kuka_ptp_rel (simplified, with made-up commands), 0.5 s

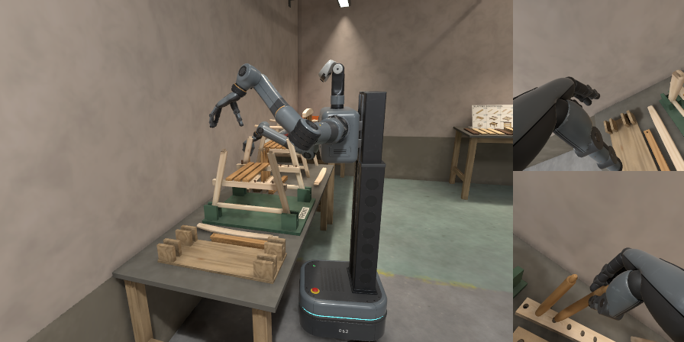R joints 16 35 14 97 28 -78 7, 598 -491 237, 5 -1 -100, 98 -19 5, 6, tips 17 34 123, 24 56 125, 6 58 124, -13 52 121. L joints 52 82 -11 119 81 -97 45, 531 293 548, 0 0 -100, -100 0 0, 96, tips 17 13 122, 29 -106 123, 6 -107 125, -18 -107 121. Torso joints 594. Base. Camera 201 1554 703, 16 -95 -27, -99 -16 -4

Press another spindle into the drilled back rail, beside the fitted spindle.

R: PTP_REL {A1 0.17, A2 0.07, A3 0.03, A4 -0.05, A5 0.18, A6 -0.38, A7 0.05}
R: GRIP(0.0)
R: SET_thumb({thumb_x -0.5, thumb_y -3.8, thumb_z 1.6})
R: SET_index({index_x 0.0, index_y 2.6, index_z 1.1})
R: SET_middle({middle_x 0.0, middle_y 1.2, middle_z -0.1})
L: PTP_REL {A1 0.09, A2 -0.08, A3 -0.13, A4 -0.03, A5 -0.08, A6 -0.01, A7 0.01}
